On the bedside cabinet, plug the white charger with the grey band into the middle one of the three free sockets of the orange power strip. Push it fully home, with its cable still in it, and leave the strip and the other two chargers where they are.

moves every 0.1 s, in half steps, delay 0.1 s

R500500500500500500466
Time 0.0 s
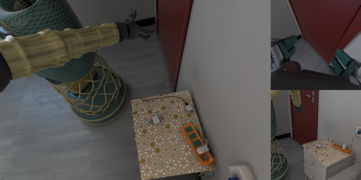C562 R489650421543556571571528435112e417550292

R499504493
R500510482498502501500
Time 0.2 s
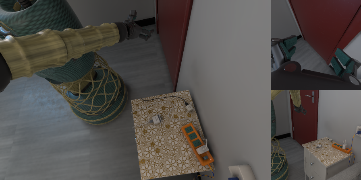C562 R489650421543556571571528435104e417550292

R502522459496506501500
R503534438493508501500
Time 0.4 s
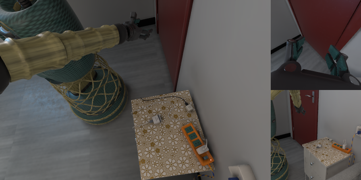C562 R489651418543556570570528434078e416550291

R503544419491510502500
R504550408488512502500
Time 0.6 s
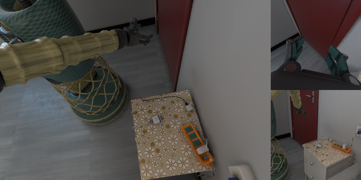C562 R489656410545558567568526431078e414550288

R504550405488514502500
R503550404488514502500
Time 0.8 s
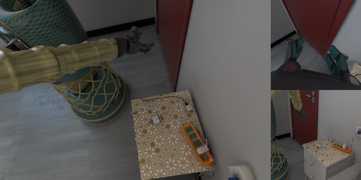C562 R489661400548561563565524427078e411551285

R503550401488512502500
R501548402488512502500
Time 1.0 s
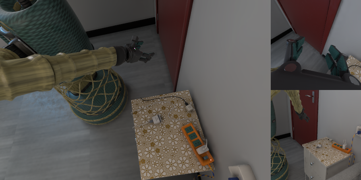C562 R489666390551564558561522424078e408551282

R500546401488514502500
R497546400488514502500e476492487
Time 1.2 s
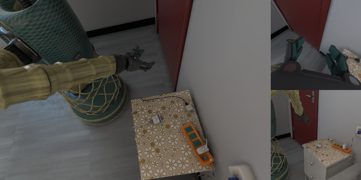C562 R490672379553566553557519420078e405552279

R499546402490514503500e478494490
R499546402488512505500e480498488
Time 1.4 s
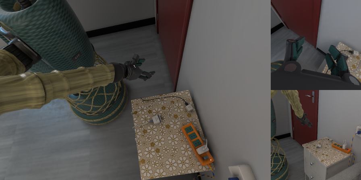C562 R489677368555568549553516417078e402552276

R496544399487512503500e478500487
R496542399488514502500e480500485
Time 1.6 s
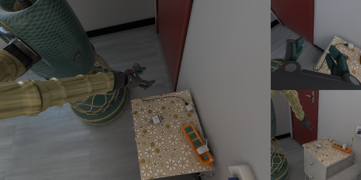C562 R489682357556571543549514414078e399553274

R494542403488514502500
R493544399488512502500
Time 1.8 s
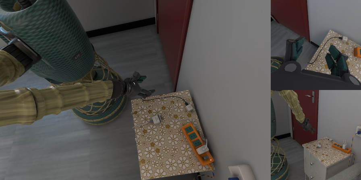C562 R488686346558572538545511411078e397554271

R493542399488512502500
R493540399490514503500
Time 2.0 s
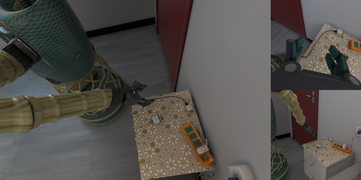C562 R487691335559574533541508409078e394555269

R491538403490512503500
R491536411488512502500
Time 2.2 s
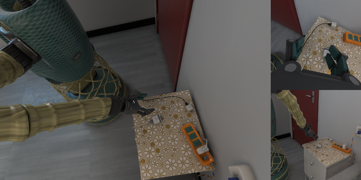C562 R487695325559576527537505407078e392556266

R493528430491510502500
R495518454494506502500
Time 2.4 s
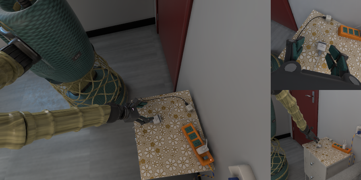C562 R485699315560577522533502406078e390558264

R498508476496504501500
hold
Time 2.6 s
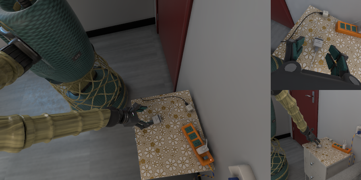C562 R485701311560578520531501405078e389558263

hold
R501500502
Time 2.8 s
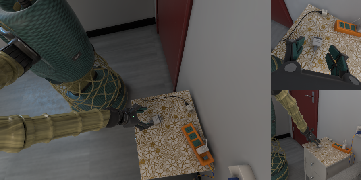C562 R485701310560578519531500405078e389558264

R500500500
R502502499
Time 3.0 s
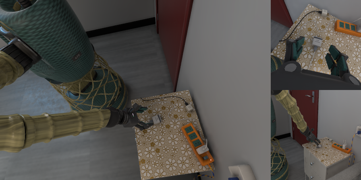C562 R485701310560578519531500405078e389558264

R507510499
R516522500
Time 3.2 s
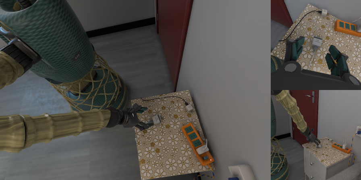C562 R485701310560578519531500405078e390558264

R527538501e536534499
R535548502500502500492e546544498
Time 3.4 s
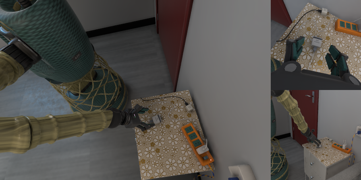C562 R487704310560578519531500405078e392560263

R538550505e547548497
R532544507500500500484e540542498
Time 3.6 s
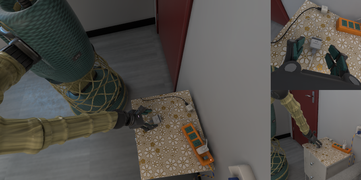C562 R492710311560578519530500405071e396565263

R522530508e528530500
R514518504e517518501
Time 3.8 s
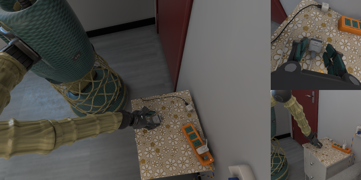C562 R495714311560578519530500405060e401570263

R505508503e507508499
Re502504499
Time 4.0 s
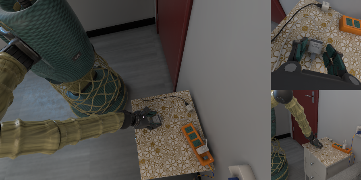C562 R496716312560578519530500405060e403572263

hold
R500498500500500500460
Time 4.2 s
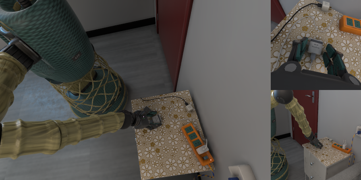C562 R496716312560578519530500405060e403572263

R500498500500500500460
R500500500500500500460
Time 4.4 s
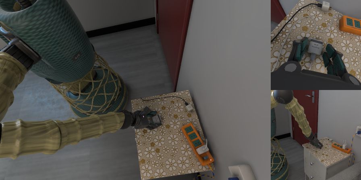C562 R496716312560578519530500405052e403572263

R500500500500500500460
R500500500500500500490
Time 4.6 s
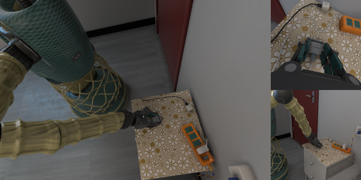C562 R496716312560578519530500405042e403572263

R500500500500500500490
R500500500500500500490
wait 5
Re491510489
Re481522477
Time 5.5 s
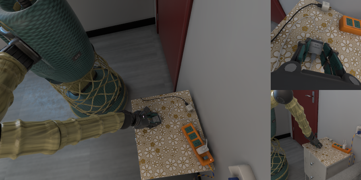C562 R496716312560578519530500405042e403572263

Re476528471
Re476530471
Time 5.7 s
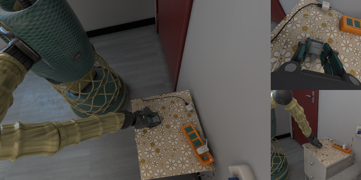C562 R496716312560578519530500405042e401574261

R500498500500500497500e477532472
Re473534471
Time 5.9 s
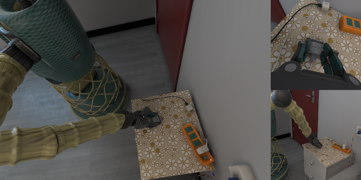C562 R496716312559578519530500405042e399577258

Re471536469
R501500502e471538469
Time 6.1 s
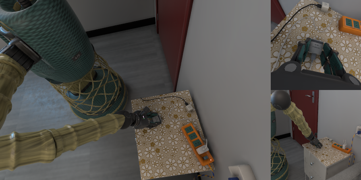C562 R496716312560578519530500405042e396580255

R503498500e469540469
Re469546469
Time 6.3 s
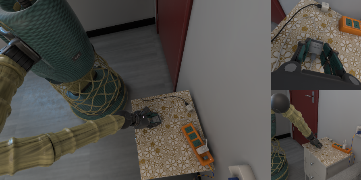C562 R496716312560578519530500405042e393584252

Re465552467
Re460556465
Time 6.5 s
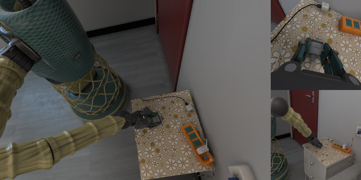C562 R496716312560578519530500405042e390588249

R500498500e459560467
R502492499497498500500e479528484
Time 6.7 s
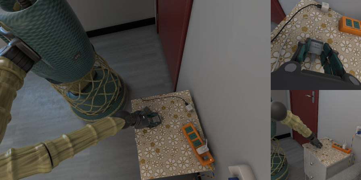C562 R496716312560578519530500405042e387594246

R502484499494496502500e502480506
R507470502487488506500
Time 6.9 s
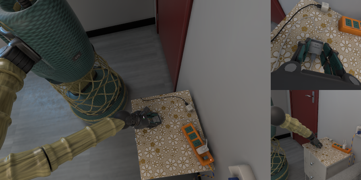C562 R496715311560578519531499405042e384598243

R510458499482482510500
R515458496476480512500e577350597
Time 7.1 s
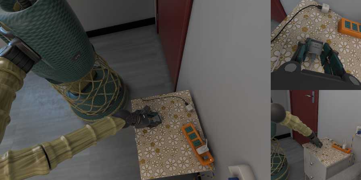C562 R496713312558580518535496406042e387591246

R521462490472478513500e580360611
R527474488470476514500e580388613
